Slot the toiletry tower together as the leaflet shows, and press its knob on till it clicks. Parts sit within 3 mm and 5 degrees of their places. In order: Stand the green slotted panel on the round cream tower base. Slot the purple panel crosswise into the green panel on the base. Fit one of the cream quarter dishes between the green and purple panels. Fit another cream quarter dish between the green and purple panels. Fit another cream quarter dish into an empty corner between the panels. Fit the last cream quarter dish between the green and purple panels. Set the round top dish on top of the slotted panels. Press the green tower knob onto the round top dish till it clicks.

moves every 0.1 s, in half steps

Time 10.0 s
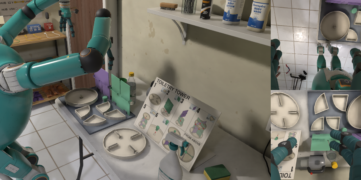C528 R464616533498600500437499577059t500456646i512533647m488533647e460583464 L398599618500600500562501421126t500575645i512426647m488426647e334575638

R508514527496478504500t500510500i500495500m500495500e503496532
R511520535494472504500t500512500i500495500m500495500e503498538
R514522543494466504500t500512500e502498548
R514526549494460504500t500504499i500495499m500495499e503502556
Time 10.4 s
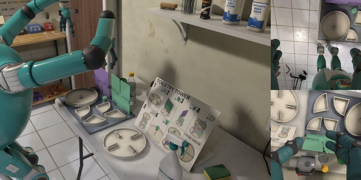C528 R466620541495600496422499563039t500469646i512525647m488525647e461583472 L398599618500600501562501421126t500575645i512426647m488426647e334575638

R514530553492454505500t500514496i500488497m500488497e501500562
R515536555492450505500t500504499i500497499m500497499e498504570
R515538557490448505500t500512497i500493498m500493498e492502571
R515538557490446505500t500497502i500506502m500506502e488502577
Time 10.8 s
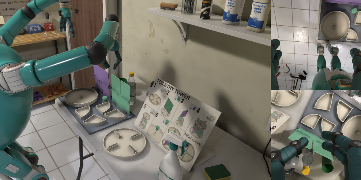C528 R469626551494599489407498536024t500477644i512518645m488518645e460584487 L398599618500600500562501421126t500575645i512426647m488426647e334575638

R515536555490446503500e484502576
R514538553488444503500t500495502e480506578
R514530549488446501500i500503500m500503500e474498572
R514528545488448501500e472500569
